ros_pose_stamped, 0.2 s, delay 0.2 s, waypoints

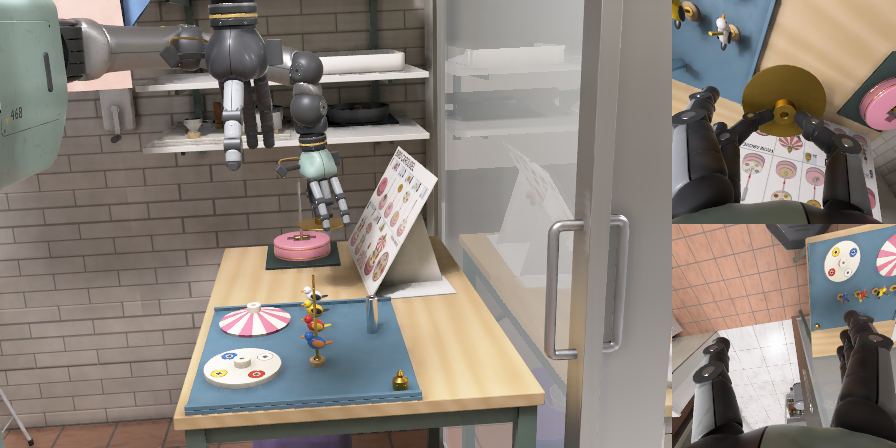R 474 -152 444, 0 0 -100, 0 100 0, 126, tips 0 -75 145, 23 74 147, 0 74 147, -23 74 147. L 528 455 189, 7 3 -100, -43 90 0, 22, tips 0 21 144, 23 -78 145, 0 -19 146, -23 -78 145. Base. Camera 634 -1063 591, -5 96 -27, 100 4 -4
right_pose: {position: {x: 0.4741, y: -0.1515, z: 0.4435}, orientation: {x: 0.000, y: -1.000, z: 0.001, w: 0.001}}
right_gripper: {position: 0.1261}
right_thumb: {thumb_x: 0.0000, thumb_y: -0.0753, thumb_z: 0.1451}
right_index: {index_x: 0.0230, index_y: 0.0737, index_z: 0.1467}
right_middle: {middle_x: 0.0000, middle_y: 0.0736, middle_z: 0.1467}
right_ring: {ring_x: -0.0230, ring_y: 0.0736, ring_z: 0.1467}
left_pose: {position: {x: 0.5280, y: 0.4547, z: 0.1893}, orientation: {x: -0.223, y: 0.974, z: 0.006, w: 0.036}}
left_gripper: {position: 0.0218}
left_thumb: {thumb_x: 0.0000, thumb_y: 0.0209, thumb_z: 0.1445}
left_index: {index_x: 0.0230, index_y: -0.0777, index_z: 0.1449}
left_middle: {middle_x: 0.0000, middle_y: -0.0187, middle_z: 0.1460}
left_ring: {ring_x: -0.0230, ring_y: -0.0777, ring_z: 0.1450}
base: {forward: 0.0000, left: 0.0000, turn_left: 0.000}

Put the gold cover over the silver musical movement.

right_pose: {position: {x: 0.4742, y: -0.1516, z: 0.4434}, orientation: {x: 0.000, y: -1.000, z: 0.000, w: 0.000}}
left_pose: {position: {x: 0.4982, y: 0.5632, z: 0.2146}, orientation: {x: -0.362, y: 0.931, z: 0.013, w: 0.036}}
left_gripper: {position: 0.0075}
left_thumb: {thumb_x: 0.0000, thumb_y: 0.0129, thumb_z: 0.1420}
left_index: {index_x: 0.0230, index_y: -0.0780, index_z: 0.1447}
left_middle: {middle_x: 0.0000, middle_y: -0.0054, middle_z: 0.1411}
left_ring: {ring_x: -0.0230, ring_y: -0.0776, ring_z: 0.1451}
